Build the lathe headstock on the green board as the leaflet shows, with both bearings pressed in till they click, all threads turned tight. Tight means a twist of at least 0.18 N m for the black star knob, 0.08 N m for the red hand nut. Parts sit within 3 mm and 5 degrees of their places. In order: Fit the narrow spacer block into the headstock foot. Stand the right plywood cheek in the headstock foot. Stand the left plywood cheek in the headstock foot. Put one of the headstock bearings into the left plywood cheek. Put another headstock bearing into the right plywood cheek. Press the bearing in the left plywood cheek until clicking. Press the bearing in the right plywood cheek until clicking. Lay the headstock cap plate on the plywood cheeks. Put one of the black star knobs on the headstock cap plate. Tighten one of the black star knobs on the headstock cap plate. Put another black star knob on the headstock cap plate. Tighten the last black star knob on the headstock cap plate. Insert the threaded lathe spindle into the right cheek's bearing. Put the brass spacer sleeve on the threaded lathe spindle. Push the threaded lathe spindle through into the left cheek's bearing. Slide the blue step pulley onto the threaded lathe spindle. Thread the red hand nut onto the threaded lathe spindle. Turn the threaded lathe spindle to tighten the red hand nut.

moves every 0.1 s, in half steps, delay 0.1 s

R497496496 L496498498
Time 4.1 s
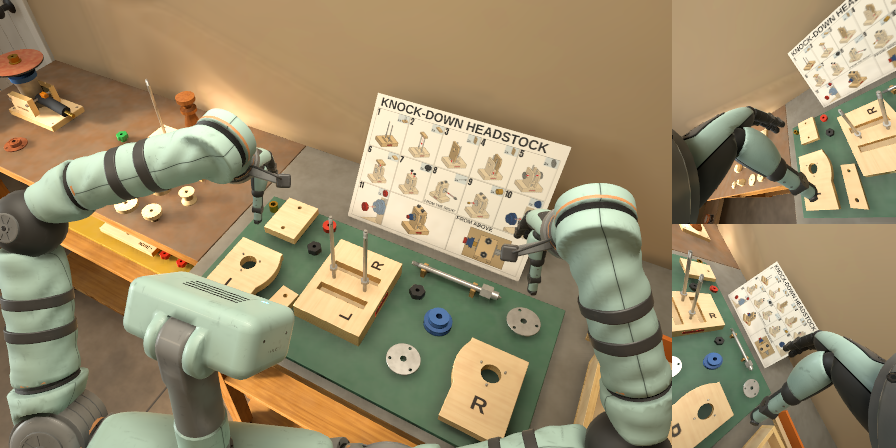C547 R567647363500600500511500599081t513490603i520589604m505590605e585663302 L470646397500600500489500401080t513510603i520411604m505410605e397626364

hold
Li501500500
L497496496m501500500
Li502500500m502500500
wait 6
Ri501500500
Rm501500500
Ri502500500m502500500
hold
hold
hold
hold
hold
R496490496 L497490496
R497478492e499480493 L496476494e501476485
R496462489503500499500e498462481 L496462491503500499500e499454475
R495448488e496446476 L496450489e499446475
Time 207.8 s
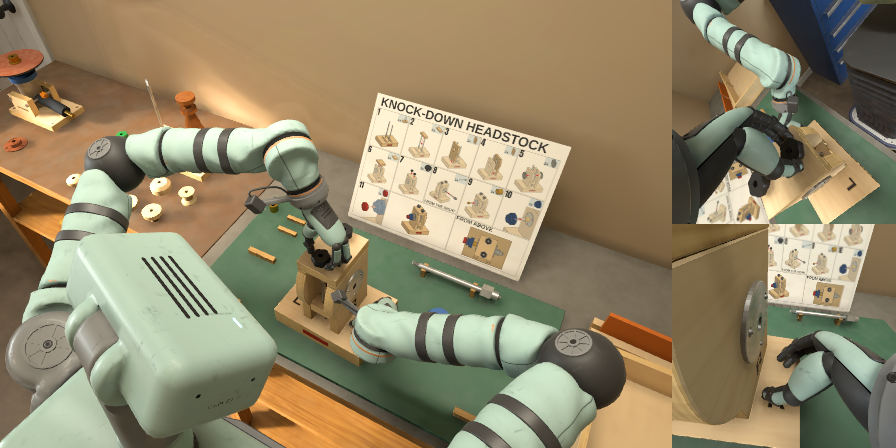C547 R510714382453582532575518564040t513513605i520565605m505566605e570642318 L492671385481597512418478553027t512482605i520442605m505442605e412634403

L499498497500540500500
Rm498508502 L497498496502564501500
L497498496502590501500t501487498i499507499m500504499
L496498498499606502500
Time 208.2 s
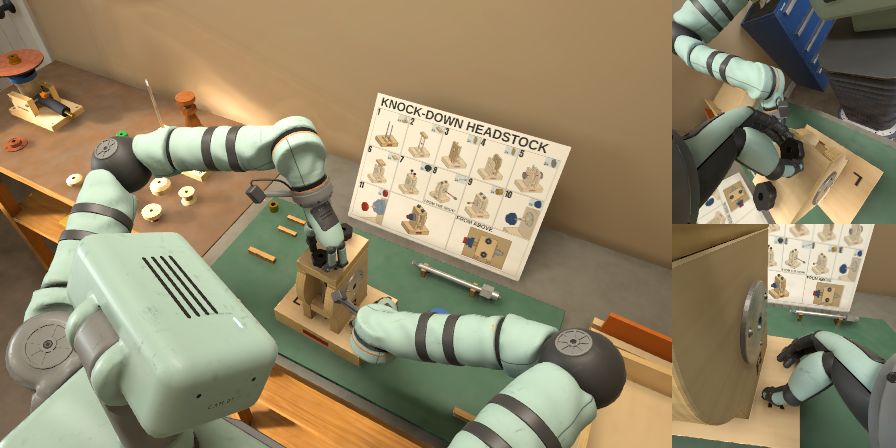C547 R510714382453582532575518564040t513513605i520565605m505565605e570642318 L492671385485598516434478571027t513481604i521442605m505442605e415634403

L496498498500612500500
L496498498500612500500m500505498
L496500500500612500500
L495500502501612498500
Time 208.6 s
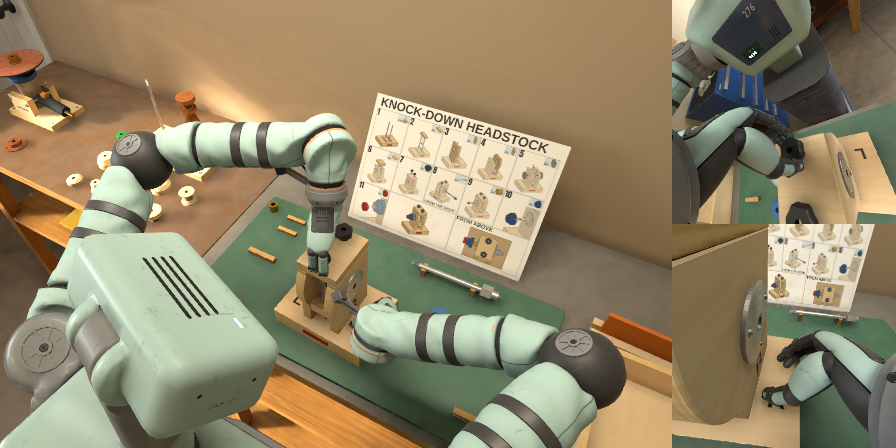C547 R510714382453582532575518564040t513513605i520565605m505566605e570642318 L492671385503598522516478596027t513481605i521441606m505442605e426629400

L496498503501612498500
L498500504502612501500
L498500504500612500500
L498498504500612500500t501486496i498509497m500506498
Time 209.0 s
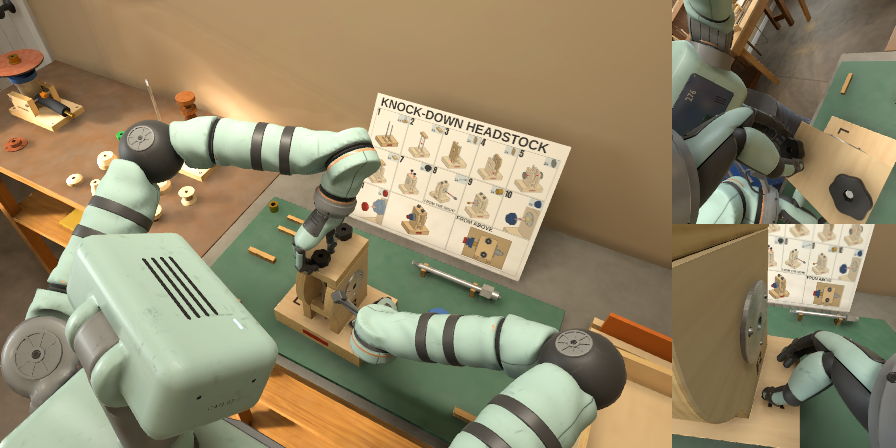C547 R510714382453582532575518564040t513513605i520565605m505566605e570642318 L492671385517598513577478560027t513481605i521441606m505442605e434619393

L500498504501612498500t501485496
L502500505501612498500i499509498
L502500505500612500500t500487497i499509498
L503498504500612500500t501488498m500505499
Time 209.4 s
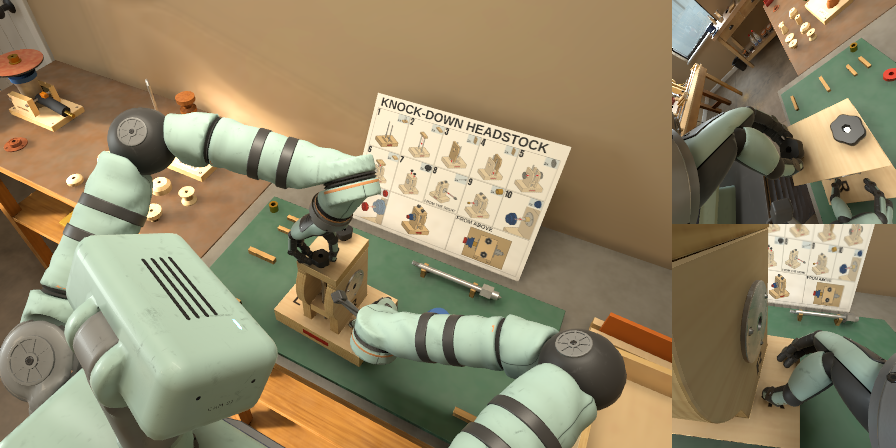C547 R510714382453582532575518564040t513513605i520565605m505566605e570642318 L492671385522597496596478481027t513481605i520441605m505441605e434610388

Rm499506502 L503498504498612499500t501486497m500506499
L504498502498610499500t501487497
L504498500500610500500t502485496m500506498
L504498500500612500500t501487497m500505498
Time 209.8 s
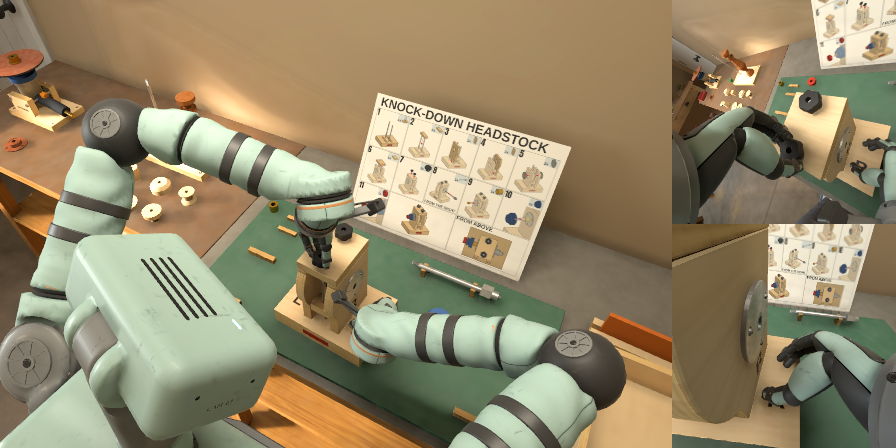C547 R510714382453582532575518564040t513513605i520565605m505566605e570642318 L492671385509597480539478411027t512481605i520441605m505441605e427606388

L505500498498612499500i499508498
L505500498498610499500
L504498497498610499500t502487497
L504498497498610499500
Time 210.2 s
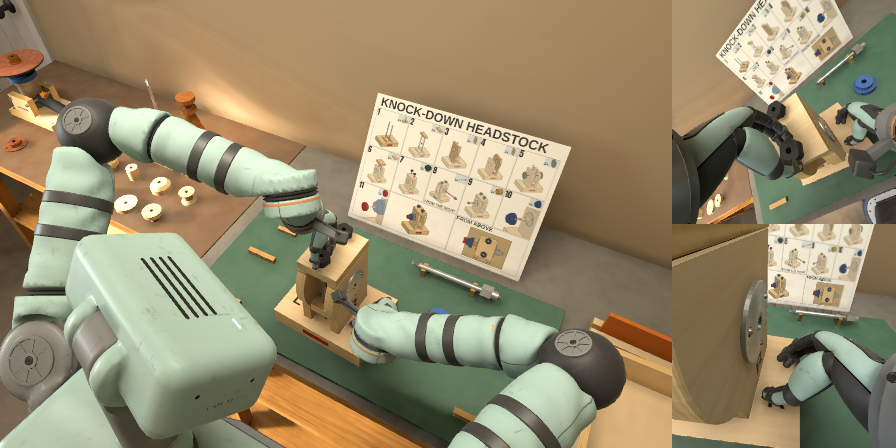C547 R510714382453582532575518564040t513513605i520565605m506566605e570642318 L492671385490598480458478412027t511481605i520441605m505441605e415609392

Rm498507502 L503498495499610502500
L502498496500584500500t502487497
L501498498498540499500
L501498498t501486497
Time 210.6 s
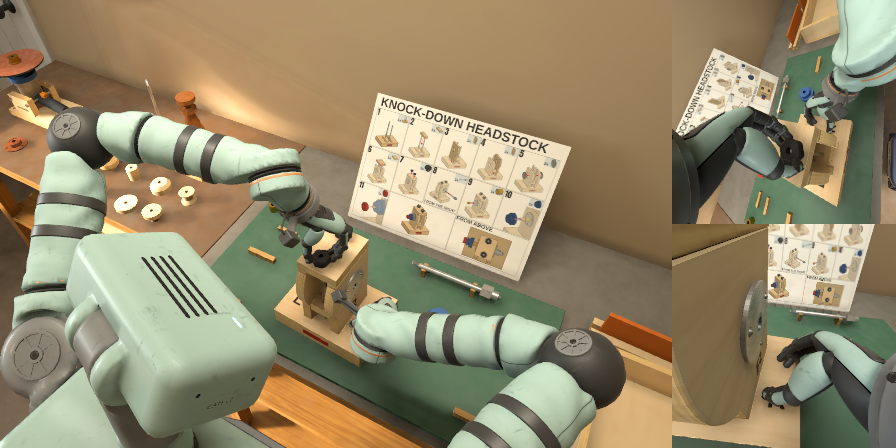C547 R511714382453582532575518564040t513513605i520565605m505565605e570642318 L492671385479597493409478466027t512482605i520442605m505442605e408616396

Lt500487497
L501498498500500500500i500507499
L501498498500498500500t500493499i500504500m500502500
L501498498500494500500t501500500i499500500m500501500
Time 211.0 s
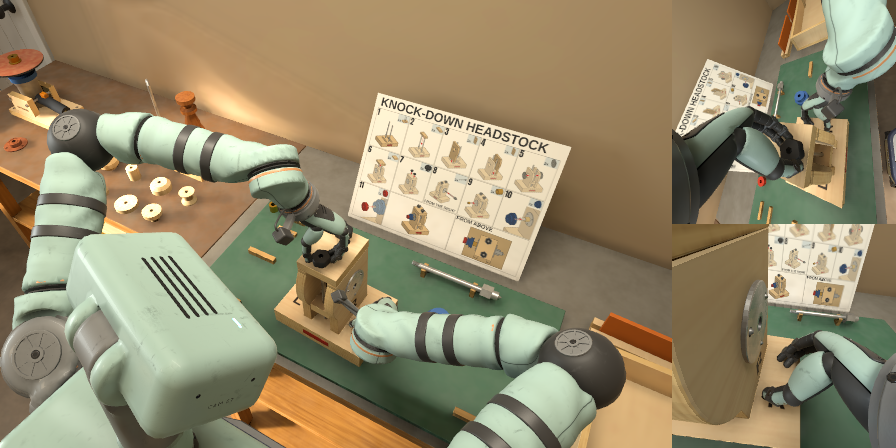C547 R510714382453582532575518564040t513513605i520565605m505566605e570642318 L492671385479597493407478471027t512482605i520442605m505442605e408617397

L501498498500490500500t501501500i499499500m500499500
Rm498507503 L501498498499484502500t501501500i500498500m500498500
L500498500499474502500t501501500i500498500m500497500
L497498501502458501500t500502500i500497500m500497500
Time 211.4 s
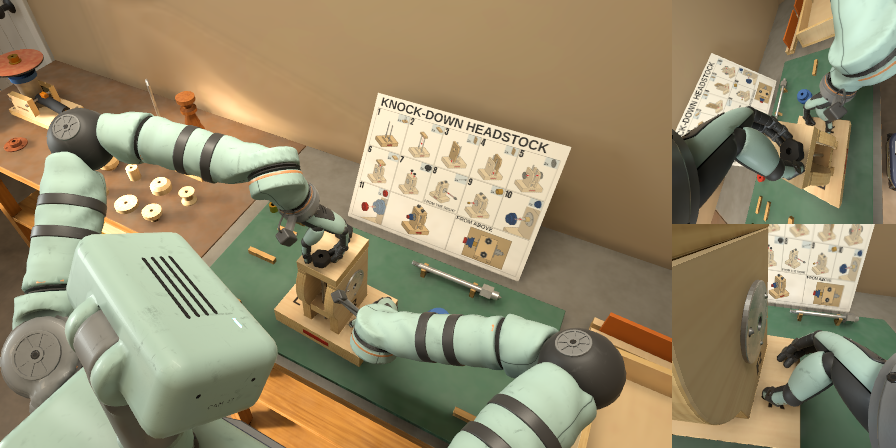C547 R510714382453582532575518564040t513513605i520565605m505566605e570642318 L493671385479597492409478465030t512484605i520441606m505441605e408616396

L497498501502436501500t500505500i500494500m500494500
L497498501500412500500
L499498502500398500500t500503500
L497498501502392501500
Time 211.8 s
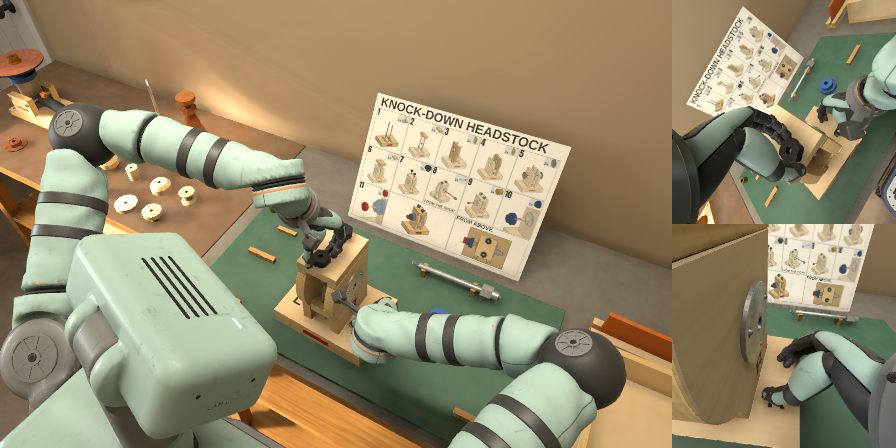C547 R511714382453582532575518564040t513513605i520565605m505566605e570642318 L492671385485597482437477426040t512488605i520435606m505435605e412612394

L497498501502392501500m501499500
L496498500502392501500
L496498498500392500500
Rm499507502 L496498498500394500500
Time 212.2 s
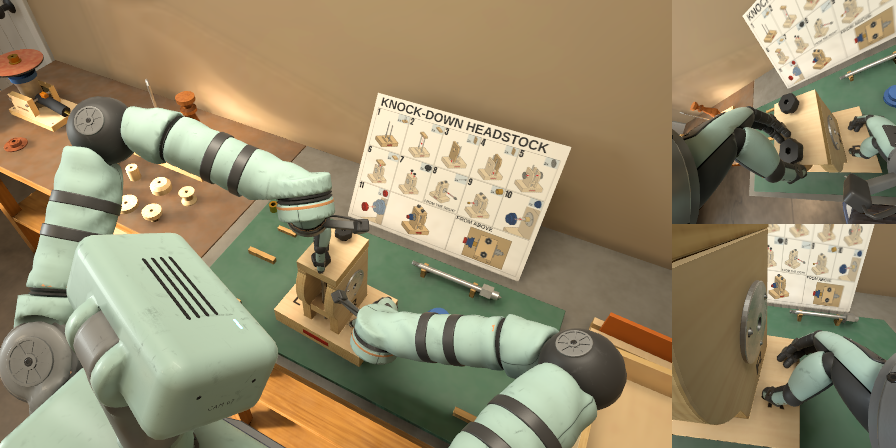C547 R511714382453582532575518564040t513513605i520565605m505565605e570642318 L492671385503597477512477403042t512489605i520434606m505433605e423607389

L496498498502394501500
L497498496502394501500t500499500
L497500496500394500500
Rm498507502 L497500496500394500500
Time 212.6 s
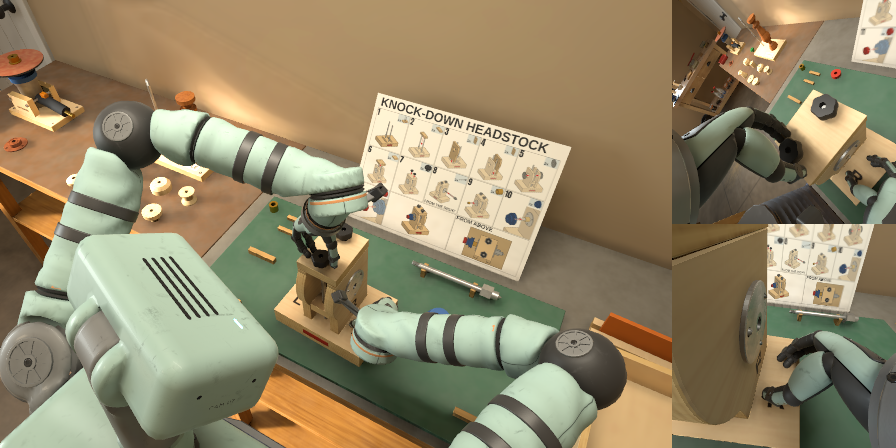C547 R511714382453582532575518564040t513513605i520565605m506565605e570642318 L492671385518597487579478443042t512489605i520434606m506433605e432608387

L497498496500394500500
L497498496500394500500
L499498497500394500500e496546530
L501498498500394500500
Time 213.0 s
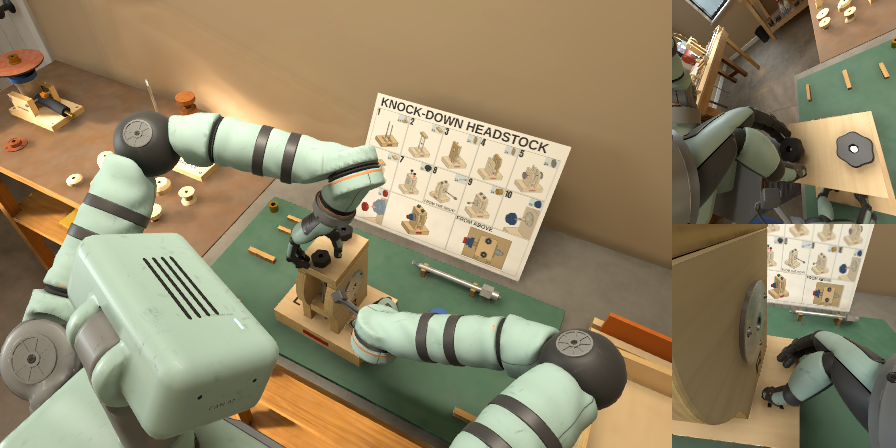C547 R511714382453582532575518564040t513513605i520565605m506565605e570642318 L492671385522597505595478520042t512488605i520434606m506433605e435614390

L501500498500394500500
L501500498500394500500
L501498498500394500500
L501498498500394500500
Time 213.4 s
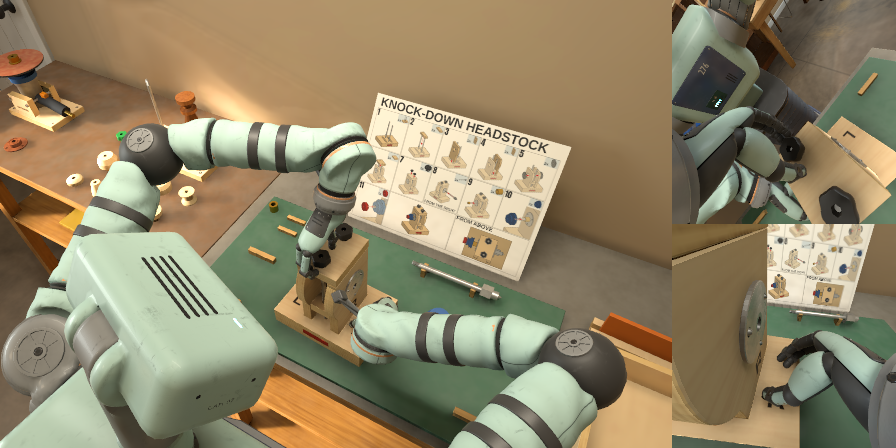C547 R511714382453582532575518564040t513513605i520565605m506565605e570642318 L492671385512597519551477583042t512488605i520434606m506433605e430625397

Rm498508502 L501498498500392500500
L503498499500392500500
L502498501500392500500
L502498501498392499500
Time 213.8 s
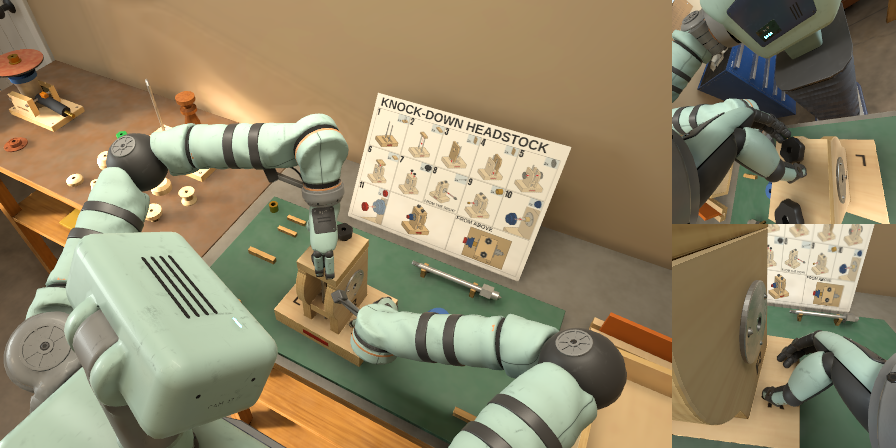C547 R511714382453582532575518564040t513513605i520565605m506565605e570642318 L492671385496597523484477596042t512488605i520434606m506433605e421632402

L502498501498418499500
L500498500497462501500
Rm498507502
hold
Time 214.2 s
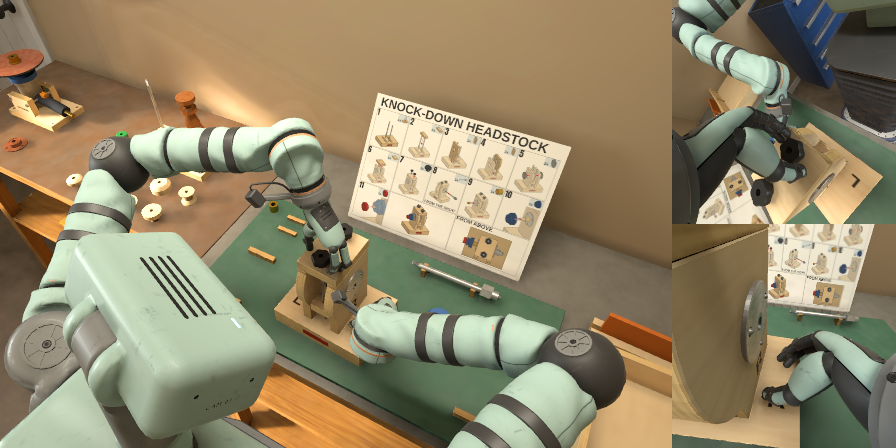C547 R510714382453582532575518564040t513513605i520565605m505566605e570642318 L492671385483597515427477565042t512488605i520434606m506433605e414634403

L500498500500500500500
hold
Lt500495500i500505500m500505500
hold
Lt500495500i500506500m500505500
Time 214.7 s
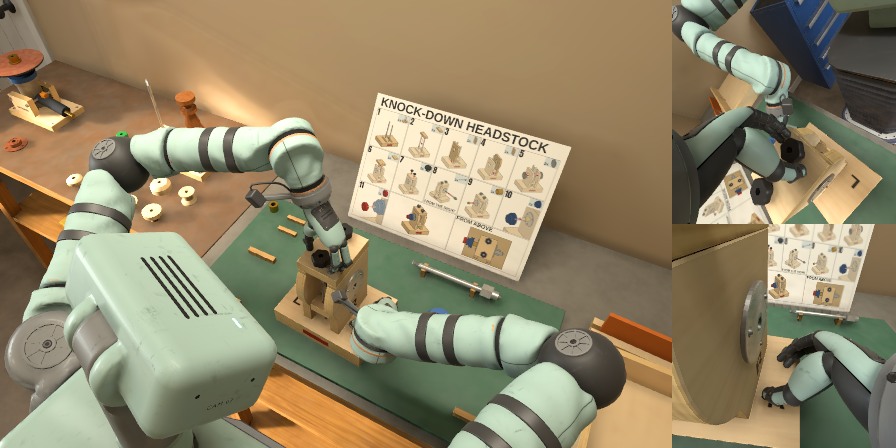C547 R510714382453582532575518564040t513513605i520565605m505566605e570642318 L492671385483597514427478564041t512488605i520434606m506433605e414634403

Lt500495500i500506500m500505500
Lt500495500i500506500m500505500
Lt500500499i500501499m500505500
Lt500498499i500503499m499500500
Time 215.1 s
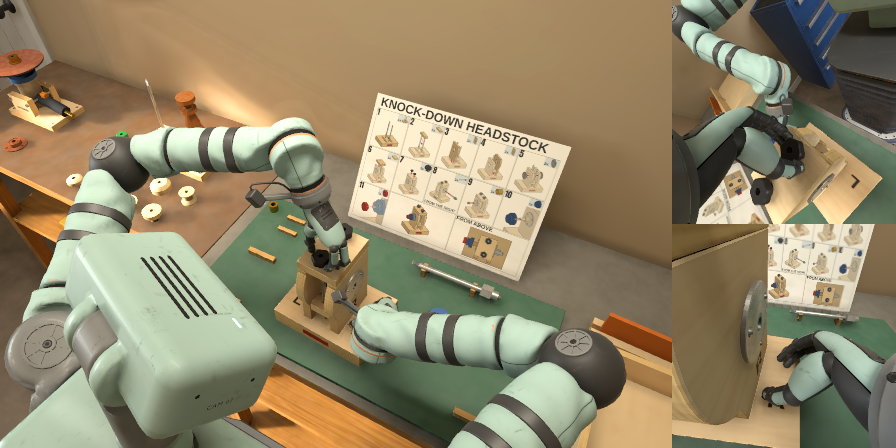C547 R510714382453582532575518564040t513513605i520565605m505566605e570642318 L492671385483597514427478564030t512483605i520441606m506440605e414634403

Lt501491498i499506499m500502499
Lt501484497i499508499m500505498
Lt502481496i499510498m500507498
L501498498500504500500
L499498497500512500500m499507498
L499498497500524500500t502485496m500505498
